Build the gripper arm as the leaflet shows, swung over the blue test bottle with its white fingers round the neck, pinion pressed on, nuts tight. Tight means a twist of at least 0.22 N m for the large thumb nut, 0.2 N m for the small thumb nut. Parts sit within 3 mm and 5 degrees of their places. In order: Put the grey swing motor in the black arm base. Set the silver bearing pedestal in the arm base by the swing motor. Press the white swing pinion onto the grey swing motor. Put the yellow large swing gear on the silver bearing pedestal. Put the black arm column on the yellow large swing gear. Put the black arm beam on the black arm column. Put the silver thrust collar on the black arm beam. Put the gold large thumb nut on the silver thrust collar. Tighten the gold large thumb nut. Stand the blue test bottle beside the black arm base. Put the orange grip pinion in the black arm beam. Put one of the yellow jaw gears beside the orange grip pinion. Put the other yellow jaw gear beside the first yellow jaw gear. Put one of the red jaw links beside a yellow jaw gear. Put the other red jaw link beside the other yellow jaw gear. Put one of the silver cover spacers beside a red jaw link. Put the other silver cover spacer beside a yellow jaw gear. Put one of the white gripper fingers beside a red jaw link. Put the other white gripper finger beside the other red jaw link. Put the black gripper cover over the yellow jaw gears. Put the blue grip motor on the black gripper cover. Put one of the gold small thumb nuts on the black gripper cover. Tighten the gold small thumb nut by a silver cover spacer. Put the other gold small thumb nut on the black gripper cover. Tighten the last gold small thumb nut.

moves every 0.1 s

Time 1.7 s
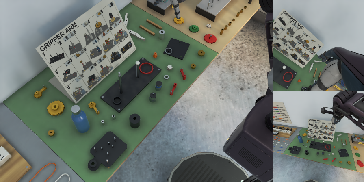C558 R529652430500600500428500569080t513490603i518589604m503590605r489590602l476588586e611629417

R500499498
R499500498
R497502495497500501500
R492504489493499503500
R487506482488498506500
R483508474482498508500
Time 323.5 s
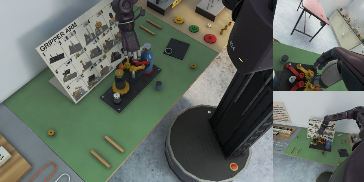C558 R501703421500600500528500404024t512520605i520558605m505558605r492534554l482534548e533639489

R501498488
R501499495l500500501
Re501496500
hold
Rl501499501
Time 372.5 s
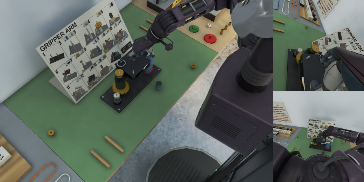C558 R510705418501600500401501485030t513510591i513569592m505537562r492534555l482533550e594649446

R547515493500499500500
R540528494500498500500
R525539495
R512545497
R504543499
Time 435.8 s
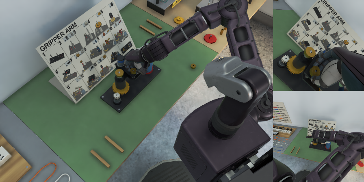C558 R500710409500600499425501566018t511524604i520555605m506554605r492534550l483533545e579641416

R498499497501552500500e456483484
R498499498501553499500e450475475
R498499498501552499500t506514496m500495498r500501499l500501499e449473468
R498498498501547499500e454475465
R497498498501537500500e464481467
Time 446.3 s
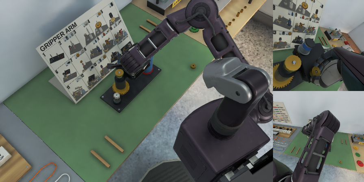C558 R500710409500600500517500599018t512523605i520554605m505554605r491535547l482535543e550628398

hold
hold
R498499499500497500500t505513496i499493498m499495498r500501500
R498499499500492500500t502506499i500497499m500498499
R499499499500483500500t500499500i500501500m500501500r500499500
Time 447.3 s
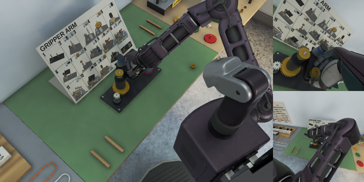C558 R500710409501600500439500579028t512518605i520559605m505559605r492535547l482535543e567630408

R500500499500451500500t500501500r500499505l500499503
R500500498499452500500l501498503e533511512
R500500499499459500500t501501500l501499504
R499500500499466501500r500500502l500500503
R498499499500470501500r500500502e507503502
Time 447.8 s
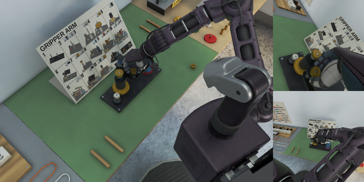C558 R500710409501600500401501515027t513519604i520559605m505559605r492534553l482533548e580633413

R498498499500470501500l500500501e514526512
R499499499500468501500r500500502l501499502e518549519
R501500501500467500500e513556517
R501501500500462500500r500500502l500500501
R500501499500455500500r500500501
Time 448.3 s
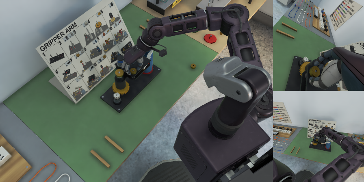C558 R500710409500600500412500453027t513519604i520559605m505559605r492534555l482533550e585655419

R499500498500456500500
R499500498500461501500e474512498
R499500498501475501500
R499499499501490500500
hold
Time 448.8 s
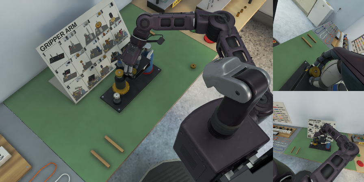C558 R499710409500600500443499418027t513519604i520559605m505559605r492534555l482533550e576662419

hold
R500501498
R500501498
hold
R499500499
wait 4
R500499498
hold
hold
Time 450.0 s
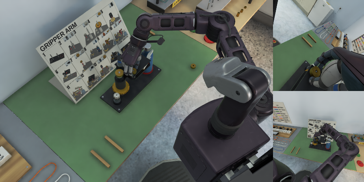C558 R500710409500600500443500418027t513519604i520559605m505559605r492534555l482533550e575662419

hold
R500500498500502500500t500505500i500495500m500496500
R500500498500506500500
R500499499500513500500i500494500m500496500
R500499499500520500500t500499500i500494500m500496500e516488501
R500499498501531500500t500501500i499498500m499500500
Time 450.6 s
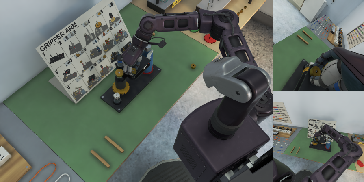C558 R500710409500600500429500430021t512521605i521555606m505555605r492534555l482533550e579659420

R500499499501539500500t501507499i499496499m500498499r500500499
R500499499500539500500t502513497i498495498m500496498r500500498l500500498e514470496
R499499499500536500500t502515496i499493498m500494498r500500497l501500498e502459491
R499500499500535500500t502513496i499493497
R500499498500533500500t502514496i499491497m500493497r500500498l501500498e492466488
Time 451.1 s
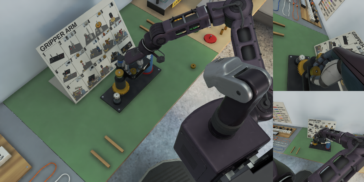C558 R500711409500600501400501490018t512523604i521554606m505555605r492534553l482533548e583641416

R500499498499532500500m500493498r500500498e497490496
R499499499499532500500i498492498r500500498l500500498e499508503
R500499499500539500500r500500498l500500498
R499499499501547500500
R499499498501551500500t503513496r500500498l500500498
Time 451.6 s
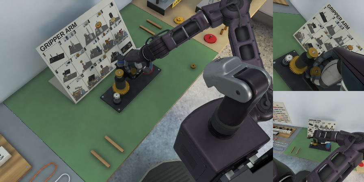C558 R500710409501600500417501555018t512524604i521554606m506555605r492533550l482533545e579640415

R499499498500552500500e459489487
R499500499500552500500e453478478
R500499498501552499500t504514496r500501499l500501499e450474469
R500499498500548499500e453474464
R500499498500541499500e459478464
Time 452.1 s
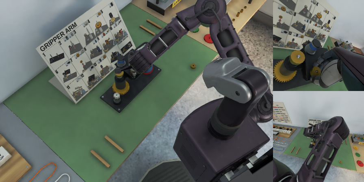C558 R500711409499600500494500600018t512523604i520554606m505554605r492534548l482534544e556630403

R500499498500527499500e473487475
R499499498500512499500r500501499l500501499
hold
R500499498
Rt503513497i498493498
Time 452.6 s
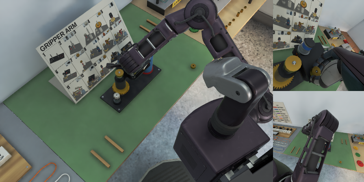C558 R500711409500600500518500598018t512523604i520554606m505554605r492535547l482535543e549627397

R500499498500497500500t501506499i499497499m500497499
R500499498500493500500t500499500i500501500m500501500
R500499499500485500500t500497500i500502500m500503500
R499499499500475500500t500496500i500503500m500504500
R500500499500463500500e530506522
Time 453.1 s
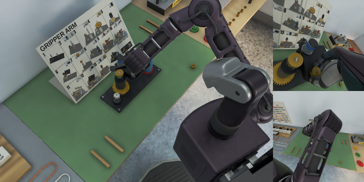C558 R499710409500600500496500600024t512520605i520556606m505558605r492535547l482535543e553626399

R501500499500453500500t500499500i500504500r500500501l500499501e543516532
R501500500500448500500i500502500r500500503
R500500500500446501500r500499503l500498504
R500500498499448501500r500499505
R501500498499449500500l501499505e532508510
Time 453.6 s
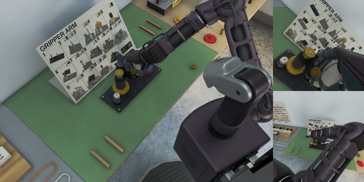C558 R500711409501600500418501557027t512519605i520560606m505559606r492534551l482533546e575632411

R500500499500455500500
R499499500500463501500r500500502l501500503e509500501
R498498500500470501500e511515508
R498499500500471501500r500500502l500500501e517538517
R500500500500466500500e515553519
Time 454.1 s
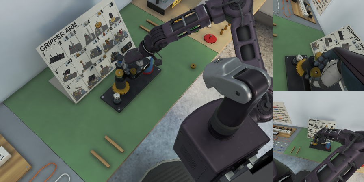C558 R499710408500600500400500493027t512519605i520560606m505559606r492534555l482533550e583640416

R501501500500459500500
R500500499500453500500
R499500498500449500500
R499500498500450501500e468521498
R499500498500456501500e465508495
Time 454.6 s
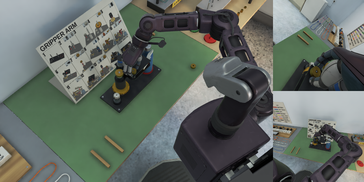C558 R500710409500600500439500420027t512519605i520560606m505559606r492534555l482533550e577661419

R499499498500468500500e470499494
R500500499501484500500
R500500499
hold
hold
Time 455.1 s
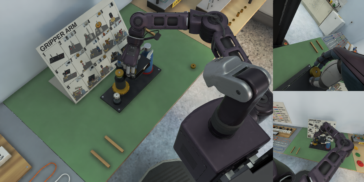C558 R500710409499600500465499406027t512519605i520560606m505559606r492534555l482533550e569661418

R499500499500503499500t500505500i500493500m500494500
R499500499500507499500
R500499499501513500500t500505500i500493500m500494500
R500499499501520500500t500501499i499497499m500499499e518492503
R500500499500530500500t501506498i499495498m500497498
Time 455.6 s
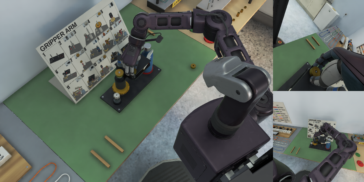C558 R500710409500600500448500414021t511521605i521555606m506555606r492534555l482533550e574659419

R500500499500540500500t502512497i498493498m499494497r500500498l500500498e529481502
R500499499500546500500t503515496i499492497m499493497
R500499499500548500500r500500497l501500498
R499499499500539501500m500493498l501501498e506458490
R499498498500529501500i498492498r499500498
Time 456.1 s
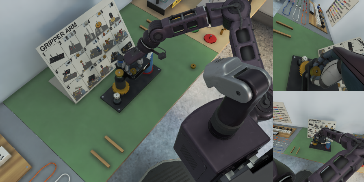C558 R500711409500600500403500474018t511523604i521554605m505554605r492534553l483533548e583644417

R499498498500524500500r499500498l500500498
R499499499500522500500
R500499499500522500500r500500498l500500498e477461476
R500499498500522499500e489482488
R500499498500522499500t504514497r500501498l500500498
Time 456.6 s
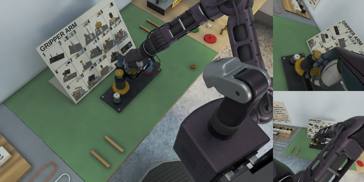C558 R500711409501600500401501515018t510523604i520553606m505554605r492534550l482533545e575626408

R500499499500522500500e510519513
R500499499500522501500
R500499499500529500500r500501498l500501499
R499499498500541500500
R499499498500549500500
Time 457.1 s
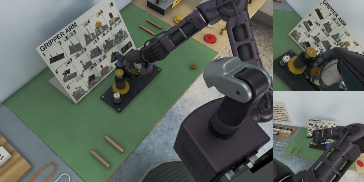C558 R500711409500600500422500563018t512523605i521554606m505554605r492535547l482534543e574632411

R499499499500552500500e462498488
R500499499500549499500e460493482
R500499498501542499500
R500499498501530499500t506514496r500501500l500501500e476498487
R500499498500515500500
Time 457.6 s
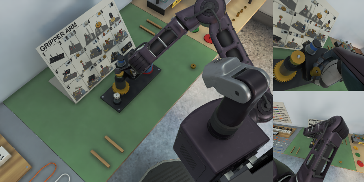C558 R499710409500600500489500599018t510523604i521553606m505555606r492536547l482534543e557631404

hold
hold
Rt506510497i498494498m500494497
Rt502503499i499498499m500498499
Rt500499500i500501500m500501500
Rt500497500i500503500m500503500
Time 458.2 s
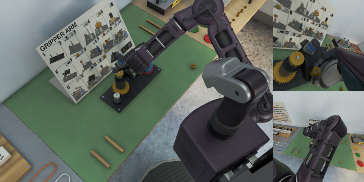C558 R499710409500600500493500600021t510522604i521555606m505557606r492536547l481535543e556631404

Rt500495500i500505500m500505500
Rt502493500i500509499m500507499r500498502l501498502
Rt502496500i499507499m500504499r500499503l500499502
Rt502498500i499503500m500502500r500498506l500499505
R500499499500499500500l500499503
